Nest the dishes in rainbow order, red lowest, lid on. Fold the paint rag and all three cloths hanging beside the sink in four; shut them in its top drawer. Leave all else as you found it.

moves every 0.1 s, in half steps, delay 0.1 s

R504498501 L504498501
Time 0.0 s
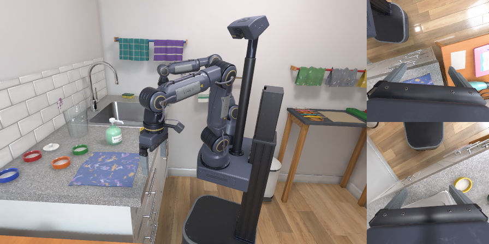C523 R472606555500600500460500408110e548537575 L478604401500600500460500408110e538532450

R504494501 L504494501
R502484501e500484500 L504482501e500484500
R502470501e500468500 L502468501e500468500
R504456501e500456500 L502454501e500458500
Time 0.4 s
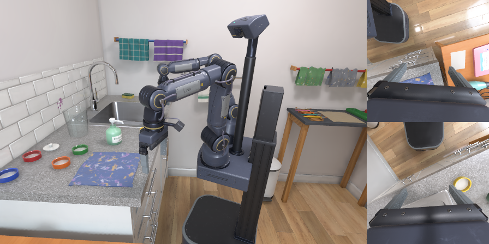C523 R472604555500600500460500408110e548536575 L478601401500600500460500408110e538531450

R504446501e502456501 L504446501e502458501
R504446501e502456501 L504446501e502456501
R504452501e500458500 L504452501e502458501
R502456501e500458500 L501454502e500458500
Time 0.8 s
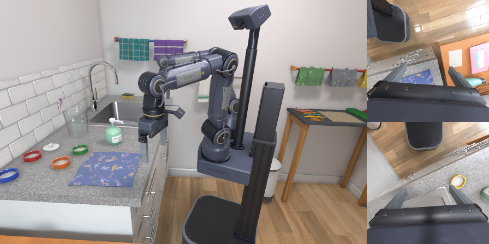C523 R473593555500600500460500408110e548526575 L478591401500600500461500408110e538522450

R502458501e500458500 L502456501e500458500
R504458501e500458500 L504458501e500458500
R504458501e500458500 L504458501e499458502
R504458501e500458500 L503458503e499458502
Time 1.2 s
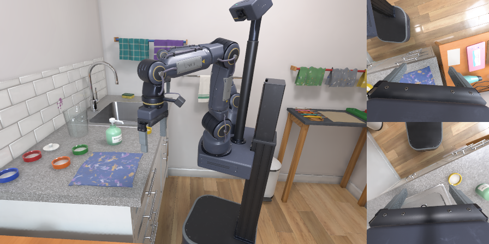C523 R473584555500600500460500408110e548517575 L478582401500600500460500408110e538513450

R501458502e500458500 L504458501e500458500
R501464502e500458500 L504464501e500458500
R504480501e498468499 L502478501e498468499
hold
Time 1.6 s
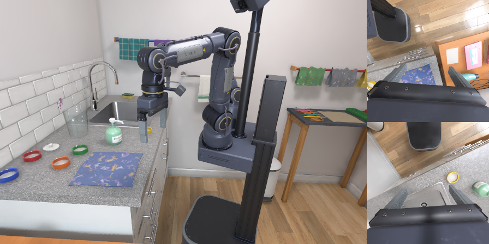C523 R472576555500600500460500408110e548508575 L478574401500600500460500408110e538504450

hold
hold
hold
hold
B500502497
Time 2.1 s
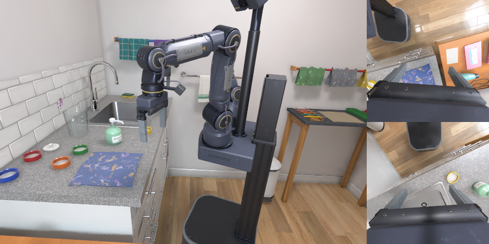C523 R472576555500600500460500408110e547507575 L478574401500600500460500408110e537502450

B499510488
L504498501 B497521474
B496533459
B495542448
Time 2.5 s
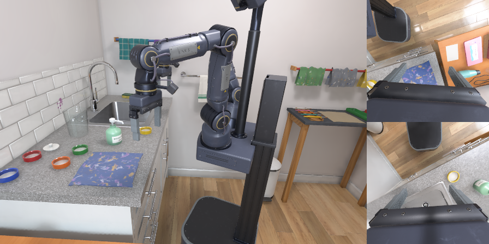C523 R473576555500600500455500411110e549507572 L471573401500600500456500410110e534502447

B495551437
B495556431
R500498500 B495559427
B495560425
